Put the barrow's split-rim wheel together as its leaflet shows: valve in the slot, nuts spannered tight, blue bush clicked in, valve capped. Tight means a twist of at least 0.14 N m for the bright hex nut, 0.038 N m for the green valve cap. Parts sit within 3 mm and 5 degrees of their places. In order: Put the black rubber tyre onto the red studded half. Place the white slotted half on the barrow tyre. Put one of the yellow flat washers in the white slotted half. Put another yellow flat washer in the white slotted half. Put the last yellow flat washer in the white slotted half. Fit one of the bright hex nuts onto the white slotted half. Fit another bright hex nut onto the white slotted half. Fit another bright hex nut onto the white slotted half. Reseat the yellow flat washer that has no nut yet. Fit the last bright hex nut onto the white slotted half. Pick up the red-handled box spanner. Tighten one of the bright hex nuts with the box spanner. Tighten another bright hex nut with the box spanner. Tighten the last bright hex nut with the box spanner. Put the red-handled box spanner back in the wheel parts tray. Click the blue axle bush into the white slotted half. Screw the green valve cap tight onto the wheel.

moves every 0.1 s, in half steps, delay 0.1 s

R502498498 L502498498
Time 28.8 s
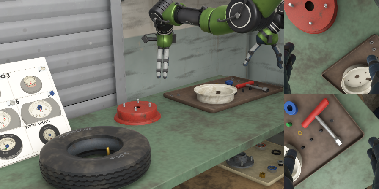C517 R624595660492599509600509498126t500425646i512574647m488574647e685539577 L516584609496600506517495598126t500575645i512426647m488426647e573527523

B498503501
B494510502
B489519503
B483529505
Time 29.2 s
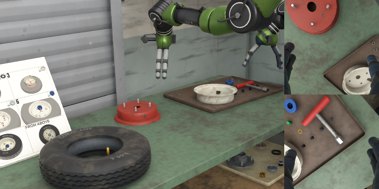C517 R623595658491599508600509499126t500425646i512574647m488574647e684540575 L515584607495600505517495599126t500575645i512426647m488426647e572527521

B477538508
B472546509
B469552510
B467556510
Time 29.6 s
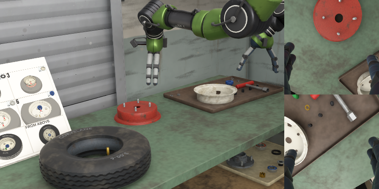C517 R611594638491599509600509501126t500425646i512574647m488574647e676540559 L505584585495600506514495599126t500575645i512426647m488426647e565528503

B466558511
B465559511
B465557512
B467554511
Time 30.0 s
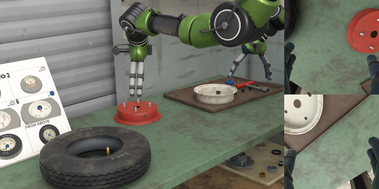C517 R596595610491599508600508504126t500425646i512574647m488574647e663540534 L491584553495600506511495599126t500575645i512426647m488426647e554527474

B470550510
B474544508
B479537507
B484528505
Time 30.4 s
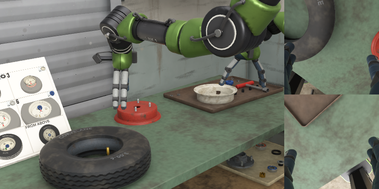C517 R584594586491599509599508507126t500425646i512574647m488574647e652539511 L480584526495600506508494599126t500575645i512426647m488426647e546527448

B489518504
B495508502
hold
hold
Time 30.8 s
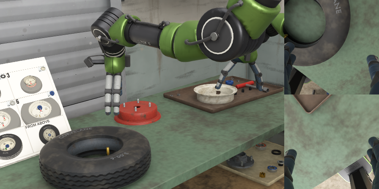C517 R580594578491599508599508508126t500425646i512574647m488574647e648539502 L477584517495600506507495600126t500575645i512426647m488426647e542527438

hold
hold
hold
hold
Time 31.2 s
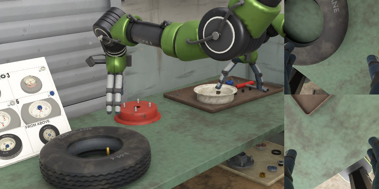C517 R580595579491599508599509508126t500425646i512574647m488574647e648539502 L478584519495600505508495600126t500575645i512426647m488426647e542527438

hold
hold
R502498502e497510505 L502496502e497508505
Re497518505 Le496516503
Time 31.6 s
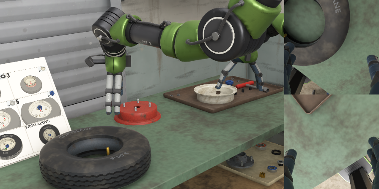C517 R580594579491599508599508508126t500425646i512574647m488574647e648539502 L477584518495600506508495600126t500575645i512426647m488426647e542527438

Re497526505 Le496524503
Re497528505 Le496528503
Re497532505 Le495530505
Re495538507 Le495534505
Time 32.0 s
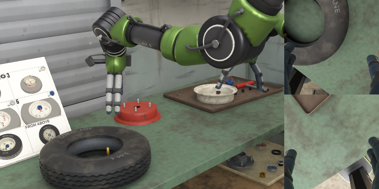C517 R580594579491599508599509508126t500425646i512574647m488574647e648543502 L477584518495600506508495600126t500575645i512426647m488426647e542531438

Re495542507 Le493538506
Re494546509 Le493542508
Re494548509 Le493544508
R500496498e492550512 Le491546508
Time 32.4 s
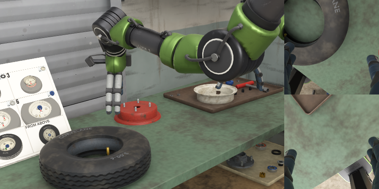C517 R580594579491599508599508508126t500425646i512574647m488574647e648550502 L477584518495600506507495600126t500575645i512426647m488426647e542537438

Re492550512 Le491546508
Re491550514 Le490546510
Re491550514 Le490544510
Re491550514 Le488544511
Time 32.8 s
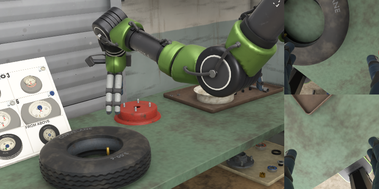C517 R580594579491599508599509508126t500425646i512574647m488574647e647558503 L478584518495600506508495600126t500575645i512426647m488426647e541545439

Re491550516 Le488544511
Re489550517 Le488544513
R502498500e490548519 Le486544513
Re488548519 Le486542513
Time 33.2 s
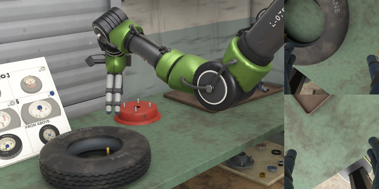C517 R580594579491599508599509508126t500425646i512574647m488574647e646566505 L477584518495600506507495600126t500575645i512426647m488426647e540553440

Re488546519 Le486540513
R502500498e488546519 Le486538513
Re488544521 Le486538513
Re488540519 L502500498e486534513
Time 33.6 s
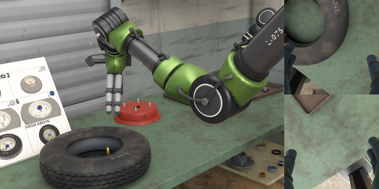C517 R580594579491599508599509508126t500425646i512574647m488574647e645574507 L478584518495600506508495600126t500575645i512426647m488426647e538560442

Re489534517 Le488528513
Re491526514 Le490522510
R502500500e492520512 Le491516508
Re494516509
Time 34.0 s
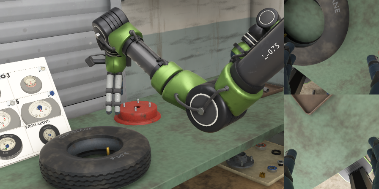C517 R580594579491599508599509508126t500425646i512574647m488574647e643580510 L477584518495600506508495600126t500575645i512426647m488426647e536565443

hold
hold
hold
hold
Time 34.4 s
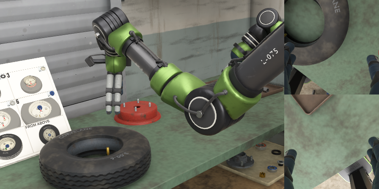C517 R580594579491599508599508508126t500425646i512574647m488574647e642582511 L477584518495600506507495600126t500575645i512426647m488426647e536567444

R477494480502496502500 L484500473506512507500
R451488461507490505500 L464500446513526516500
R415480436514484507500 L438500407520544528500
R391472417516478509500 L420498380527558539500
R374468404519476510500 L406498362527566550500
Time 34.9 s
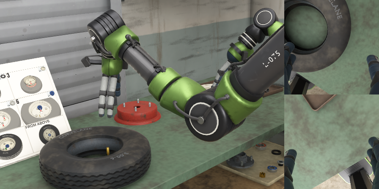C517 R574593575489599511599510512126t500425646i512574647m488574647e641582509 L473584512489599512519491598126t500575645i512426647m488426647e535570439

R369466399520474510500 L403498357526568554500
R367466399522474510500 L406498362520564557500
R367466399522474510500 L415498375518556556500
R365468400522474510500 L430498398512544547500
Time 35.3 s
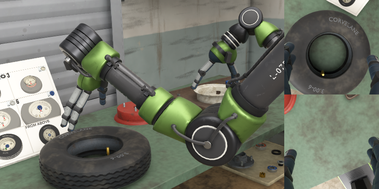C517 R553588560482596520596512527126t500425646i512574647m488574647e634582503 L457583490470590532555488582126t500575645i512426647m488426647e533575424

R364470398522474510500 L450496425508532537500
R364474398524474509500 L470498455504520522500
R366478397524474507500 L487498478
R367482399524474507500
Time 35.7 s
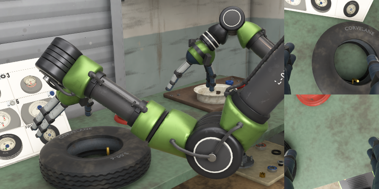C517 R531583544475592528590512541126t500425646i512574647m488574647e624580498 L447583477459580545573499568126t500575645i512426647m488426647e532576416

R364486398524474507500
R364492398526476507500
R364498398526476507500
R373504402526478505500
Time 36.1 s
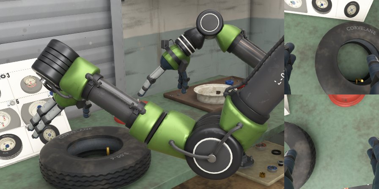C517 R509581528467587537583508555126t500425646i512574647m488574647e613575492 L446583476459579546574499567126t500575645i512426647m488426647e531576416

R383508410524480505500
R405510428519484504500
R429510445515488503500
R461508467509492502500
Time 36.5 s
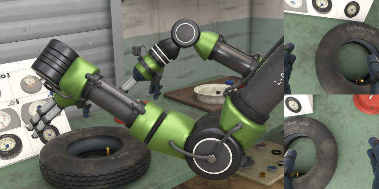C517 R489582513461581544577502564126t500425646i512574647m488574647e603569485 L446583476459579546574499567126t500575645i512426647m488426647e531576416

R483504485
hold
R502498500
hold
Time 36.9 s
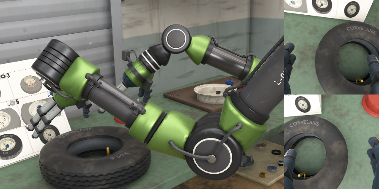C517 R483583509459579546574499567126t500425646i512574647m488574647e601566483 L446583476459579546574499567126t500575645i512426647m488426647e531576416

hold
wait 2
R506496501 L506496499
hold
hold
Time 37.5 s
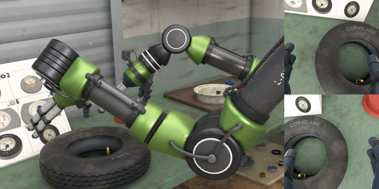C517 R483583509459579546574500567126t500425646i512574647m488574647e601566483 L446583476459579546574499567126t500575645i512426647m488426647e531576416

hold
hold
R506530511t500508500i500495500m500495500 L488530500498502502500t500495500i500505500m500505500
R508566521500502502500t500510500 L476562501
R509602525t500504500 L470598502500504502500t500495500i500505500m500505500
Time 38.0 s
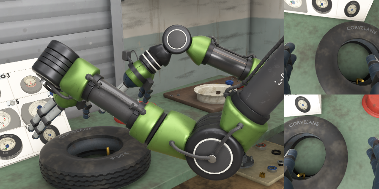C517 R484585510459579546574500567125t500429646i512571647m488571647e601567483 L446585476459579546574500567126t500573646i512429647m488429647e531576415

R506618521500504502500t500504500i500496500m500496500 L476616501t500496500i500504500m500504500
R505612513i500496500m500496500 L486612501500502500500t500495500i500505500m500505500
R506598507500502500500t500500499i500501500m500501500 L496598499t500497501i500502501m500502501
R505572503t500509501i500494501m500494501 L500572498t500484503i500512502m500512502
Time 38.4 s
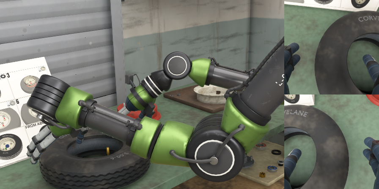C517 R484603513460579546575500566114t500435646i512566647m488566647e605570484 L441603476460579547575500566115t500567646i512435647m488435647e532576415

R504552501t500500499i500498500m500498500 L504552497t500496501i500503501m500503501
R504530499t500508502i500493501m500493501 L504530499t500486502i500511502m500511502
Rt500497499i500500499m500500499 Lt500506498i500495499m500495499
R504504499 Lt500507498i500495498m500495498
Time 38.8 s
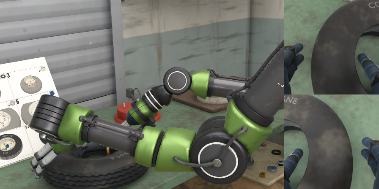C517 R484611514460579546576500566106t500439646i512562648m488562648e606571484 L441611476460579546575500566098t500556648i512442649m488442649e533577414

R504500499 Li500494498m500494498
L502498500
Ri500501500m500501500
Rt500505500i500495500m500495500 Lt500496500i500504500m500504500
hold
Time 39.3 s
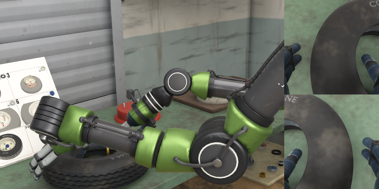C517 R484612513460579546575500566111t500436645i512564647m488564647e606571484 L441612476460579546575500566112t500565646i512437647m488437647e533577414

Rt500505500
Rt500505500i500495500m500495500 Lt500496500i500504500m500504500
Rt500506500i500495500m500495500 Li500504500m500504500
Ri500495500m500495500 Lt500496500i500504500m500504500
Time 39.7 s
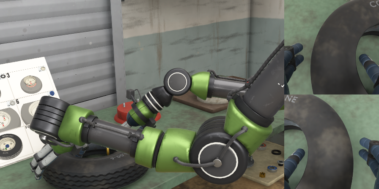C517 R484612513460579546575500566098t500442645i512557647m488557647e606571484 L441612476460579546575500566102t500560646i512441647m488441647e533577414

Rt500506500i500495500m500495500 Lt500496500i500504500m500504500
Rt500506500i500495500m500495500 Li500504500m500504500
Rt500506500i500495500m500495500 Lt500496500i500504500m500504500
Rt500506500i500495500m500495500 Lt500496500i500504500m500504500
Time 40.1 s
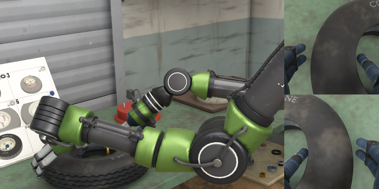C517 R484612513460579546575500566085t500449645i512552647m488552647e606571484 L441612476460579546575500566093t500556646i512446647m488446647e533577414

Rt500506500i500495500m500495500 Li500504500m500504500
Rt500505500i500495500m500495500 Lt500496500i500504500m500504500
Rt500505500i500495500m500495500 Lt500496500i500504500m500504500
Rt500501500i500495500m500495500 Li500505500m500505500
